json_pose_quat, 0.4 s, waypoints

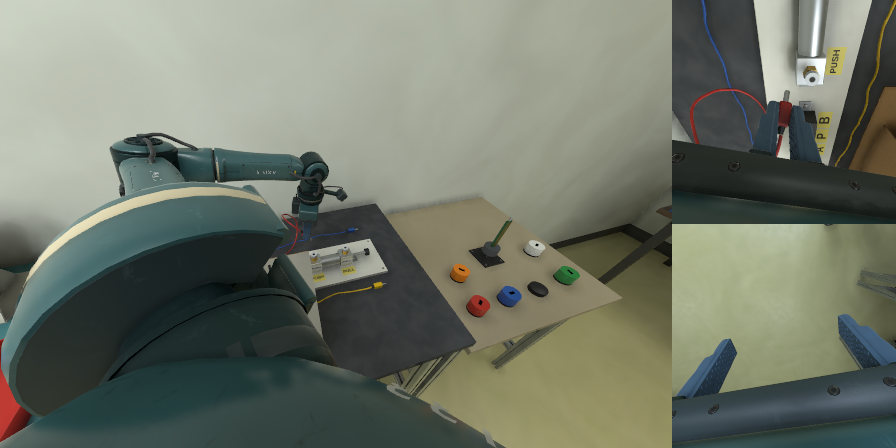R 274 -511 358, 0 0 -100, 0 100 0, 110. L 285 516 137, -12 9 -99, -56 -83 -1, 13. Base. Head 55 41. Camera 78 69 585, 44 62 -65, 82 -57 0
{"right": {"position": [0.274, -0.511, 0.358], "rotation": [0.000, 0.000, 1.000, 0.000], "gripper": 0.110}, "left": {"position": [0.285, 0.516, 0.137], "rotation": [0.025, -0.954, 0.290, 0.073], "gripper": 0.013}, "base": [0.000, 0.000, 0.000], "head": [0.961, 0.708]}

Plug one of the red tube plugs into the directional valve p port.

{"right": {"position": [0.275, -0.511, 0.358]}, "left": {"position": [0.173, 0.527, 0.137], "rotation": [0.086, -0.908, 0.330, 0.242], "gripper": 0.000}, "head": [0.947, 0.708]}
